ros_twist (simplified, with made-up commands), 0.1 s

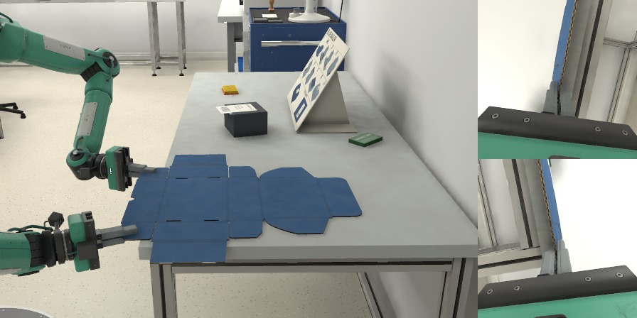R 522 -167 782, 93 36 1, 0 -1 100, 2. L 516 152 782, 95 -32 0, 0 -1 -100, 2. Base. Camera 750 -1179 1349, 0 93 -37, 100 0 -1

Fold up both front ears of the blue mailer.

right_twist: {linear: {x: 0.004, y: 0.000, z: 0.007}, angular: {x: -0.02, y: 0.25, z: 0.00}}
right_gripper: {position: 0.000}
left_twist: {linear: {x: 0.005, y: 0.000, z: 0.009}, angular: {x: -0.02, y: 0.24, z: 0.00}}
left_gripper: {position: 0.000}
cmd_vel: {linear: {x: 0.000, y: 0.000}, angular: {z: 0.00}}
